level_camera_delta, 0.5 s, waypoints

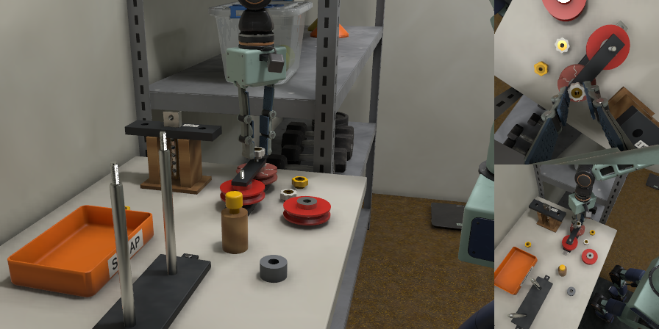R 14 316 989, 0 100 0, -79 -1 -61, 28. Base. Camera 405, 0 34 94, 100 1 0

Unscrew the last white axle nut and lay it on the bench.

R500487498500500500492
